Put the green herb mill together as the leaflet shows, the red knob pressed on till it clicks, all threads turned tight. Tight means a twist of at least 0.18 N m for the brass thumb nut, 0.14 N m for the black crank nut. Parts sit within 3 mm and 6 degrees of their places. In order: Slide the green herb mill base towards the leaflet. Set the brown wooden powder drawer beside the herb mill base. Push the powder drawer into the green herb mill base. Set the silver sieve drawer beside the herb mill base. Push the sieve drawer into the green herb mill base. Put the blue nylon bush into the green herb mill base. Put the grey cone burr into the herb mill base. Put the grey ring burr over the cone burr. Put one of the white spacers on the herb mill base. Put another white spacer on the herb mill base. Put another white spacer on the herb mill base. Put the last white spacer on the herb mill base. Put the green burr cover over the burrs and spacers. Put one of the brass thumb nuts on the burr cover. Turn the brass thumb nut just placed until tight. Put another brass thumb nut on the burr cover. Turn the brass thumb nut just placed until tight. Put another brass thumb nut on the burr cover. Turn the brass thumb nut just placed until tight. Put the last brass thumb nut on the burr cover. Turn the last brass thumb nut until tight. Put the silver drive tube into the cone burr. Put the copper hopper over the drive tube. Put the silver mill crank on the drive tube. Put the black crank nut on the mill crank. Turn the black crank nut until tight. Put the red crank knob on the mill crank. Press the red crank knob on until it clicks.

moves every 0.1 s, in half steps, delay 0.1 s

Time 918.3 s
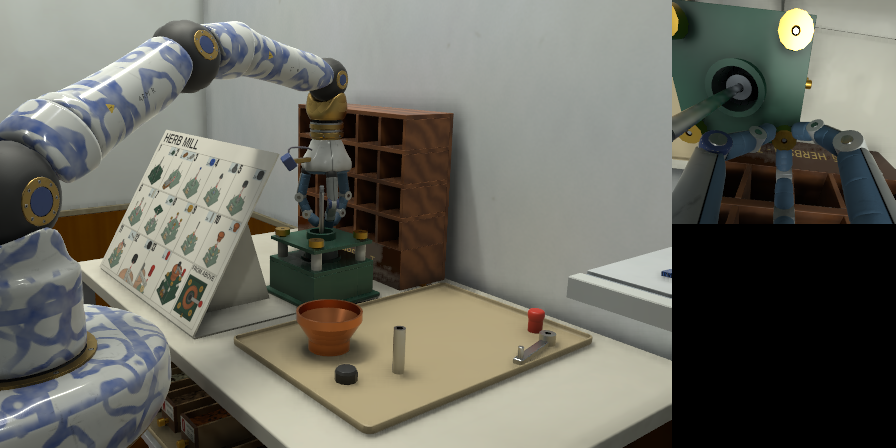C513 R496567549500600500485500599019t500482645i516508645m485508646e449496483

R498496499502614499500
R498496499502616501500
R500496500500614500500
R500496500500614500500
R500496500501614498500e487510509
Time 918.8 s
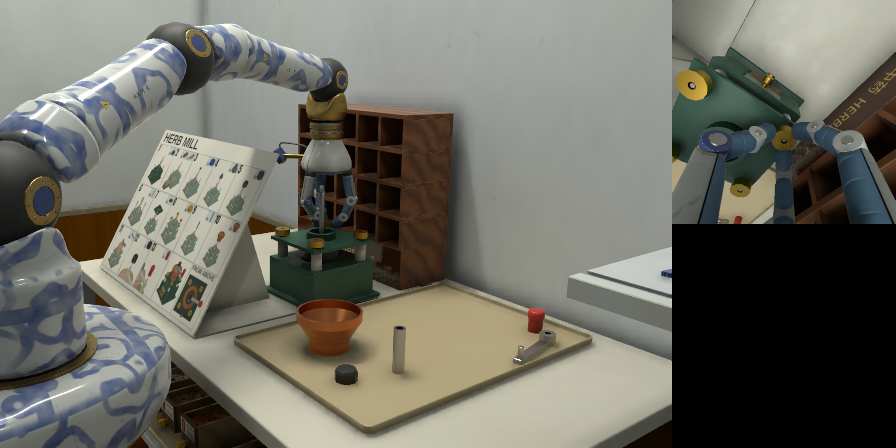C513 R496567549500600500577500564019t500482645i516508645m485508646e447497484

R500496500501614498500
R500496500501614498500
R500496500502612499500
R500496500502606499500
R500496500500568500500
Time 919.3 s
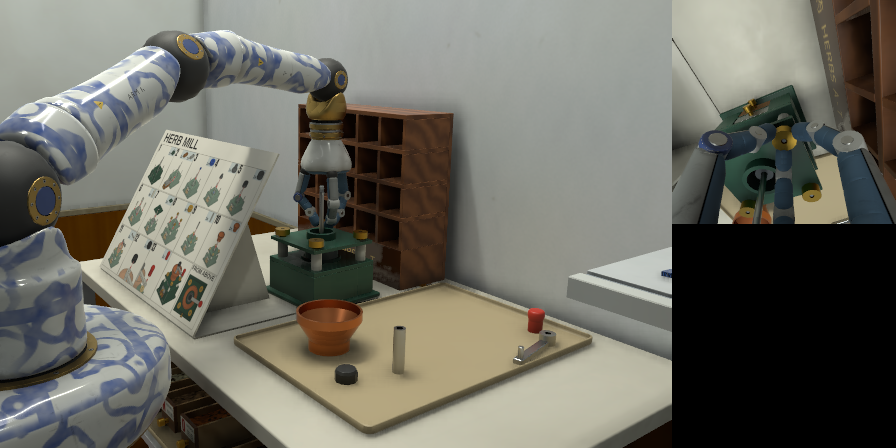C513 R496567549500600500595500468019t500483645i516508645m485508646e444499486

R500496500500528500500
hold
hold
hold
hold
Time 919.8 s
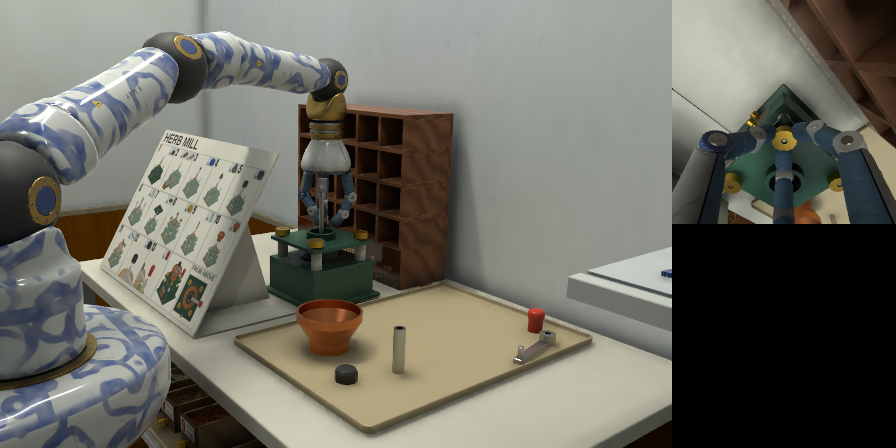C513 R496567549500600500580500441019t500483645i516509645m485509646e444499486

hold
R500496500500494500500t500511495i485493492m515490491
R500496500500486500500t500504499i495497498m505496498
R500496500500464500500t500499500i501500500m500501500
R500494500498442499500t500499500i501500500m500501500
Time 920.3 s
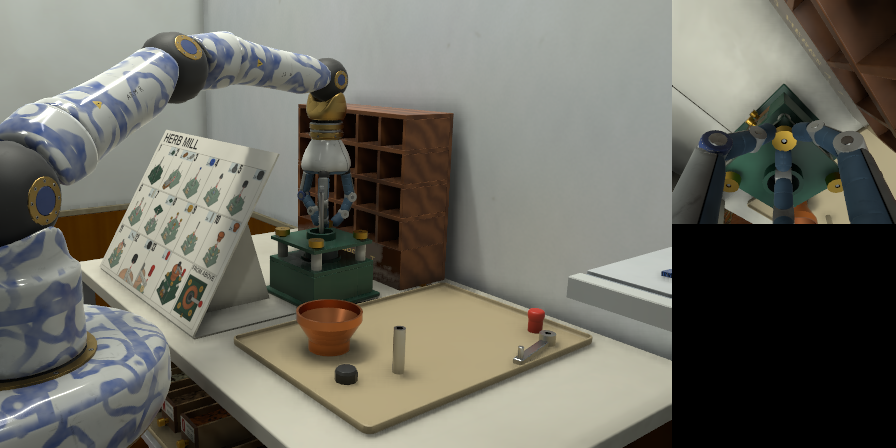C513 R496567549500600500583500444020t500482646i516509646m484508646e444499486

R500492500498416501500t500499499i502500499m500501499
R500492500495396503500
R501492498495388503500e512506501
R500494500495386505500i500500501e511510499
R500496500497384505500t500499501i500501501m498502501
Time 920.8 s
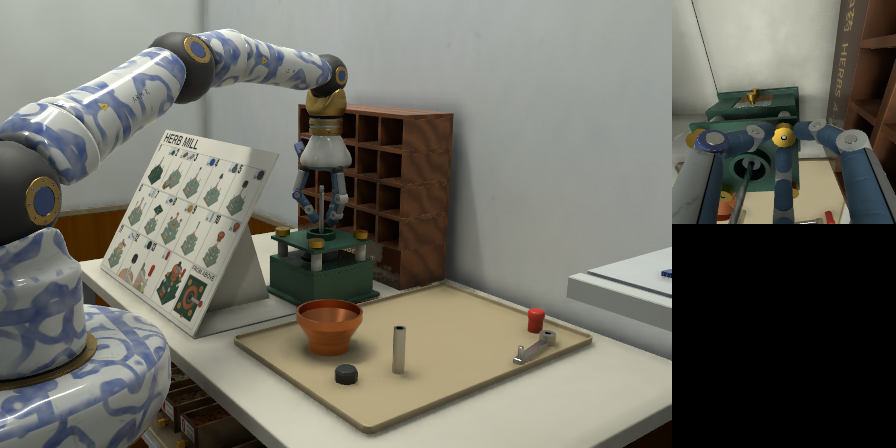C513 R496565549500600497598500518024t500480645i518510645m483509646e447500485

R502498499498386506500t500498501i501501501
R500498500501386504500t500498501
R498500499501386504500t500498501i501501501
R498500499498386506500m499501500
R500498500498386506500i501501500
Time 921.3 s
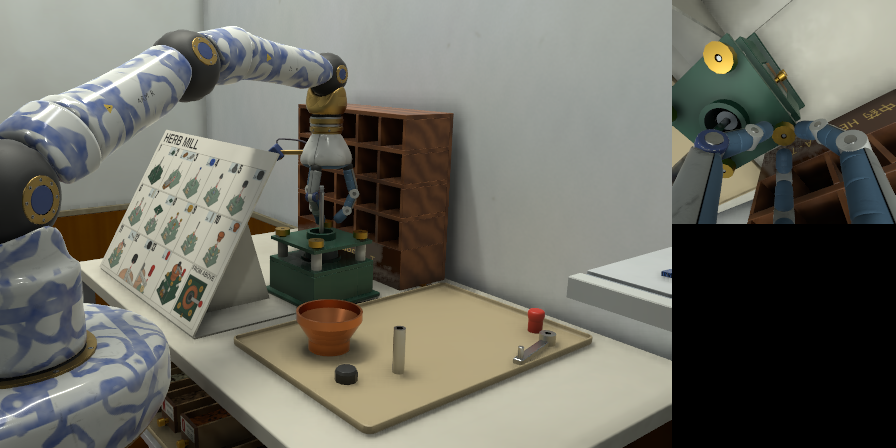C513 R496565549500600497535503594027t500478646i519511646m481511647e449499484

R502500501501386504500e504500499
R500500500501384504500
R498500499499384504500
R500498500499386504500
R501502498501386504500
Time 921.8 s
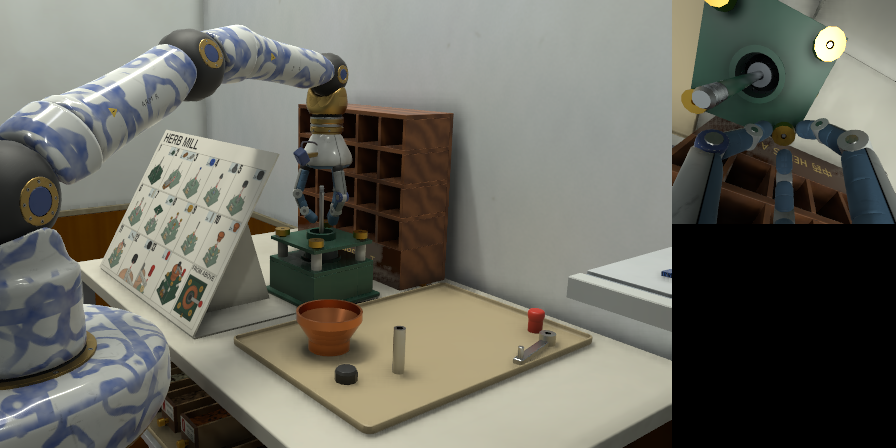C513 R496565549500600497437502578029t500477647i520511646m480512647e451498483

R501506498503386505500
R501510498503386503500
R500508500504392501500
R500506500504432501500
R500502500502472501500
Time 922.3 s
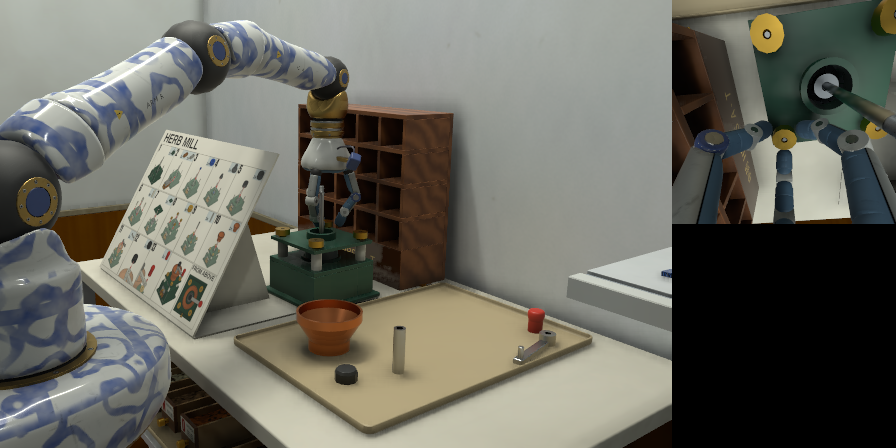C513 R496566549500600499401500489029t500477647i520511646m480512647e453496481

hold
hold
Rt500503500i498499500m502498500
R500498500t500505500i496498500m504497500
Rt500505500m504497500
Ri496498500m503498500
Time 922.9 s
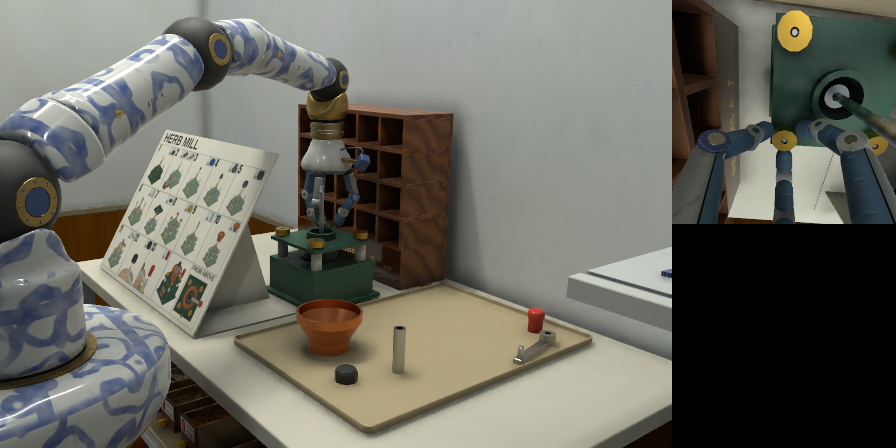C513 R496567549500600500403500476025t500480647i518511646m482510647e453495480

Rt500508496i491495495m510494495
Rt500516491i481489488m520489487
Rt500518490i478487486m523487485
Rt500519490i477487485m524486484
Rt500519489i475486483m525486483
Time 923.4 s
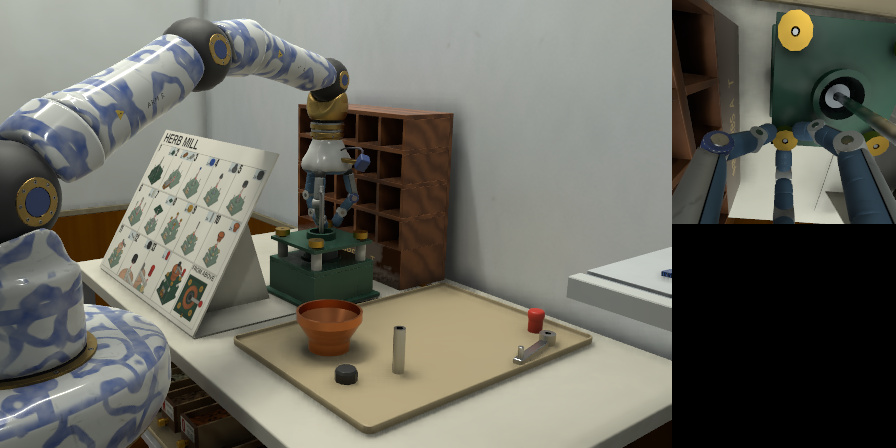C513 R496567549500600500403500476020t500483646i517509646m484508646e453495480

R499496498500506500500t500520489i474486483
R499496498500512500500m526487483
R499496498500516500500
R498496499500520500500m526488483
R498496499500522500500
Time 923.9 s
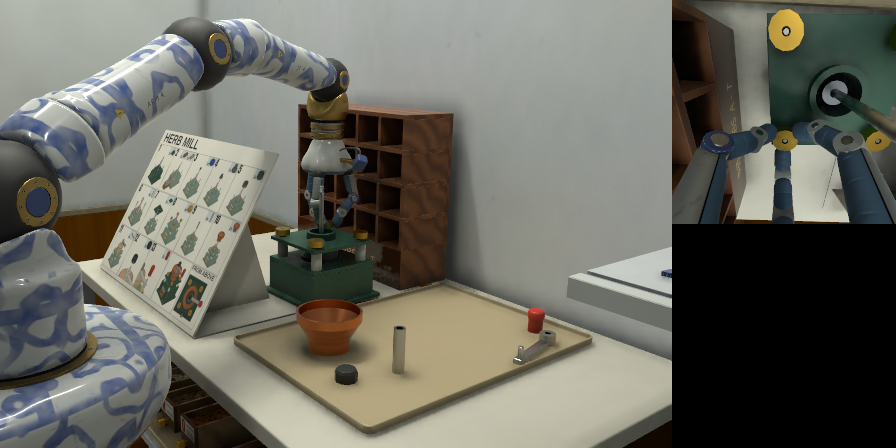C513 R496567549499600500401499485019t500483646i516509646m484508646e453495480

R499498498500522500500
R499498498500522500500
R498496499500524500500
R498496499500524500500
R498496499500522500500
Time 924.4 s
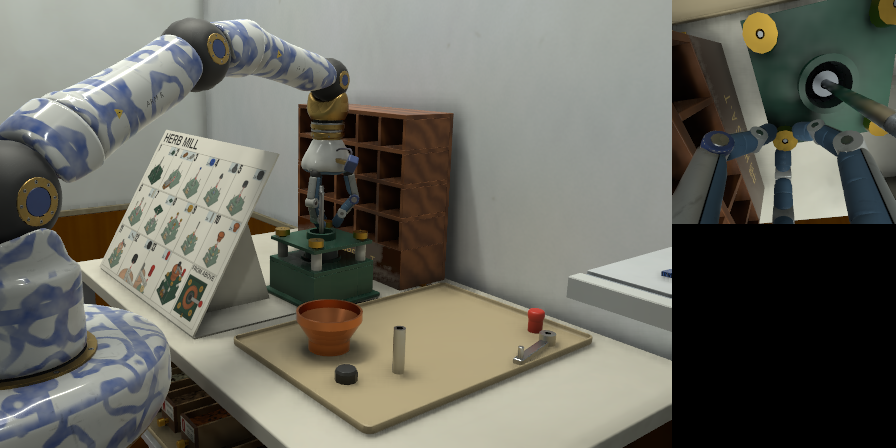C513 R496567549499600500400499506019t500483646i517509646m484508646e453495481

R499496498500522500500
R499498498501522498500
R498496499501526498500
R498496499500528500500e490502506
R498498499500530500500
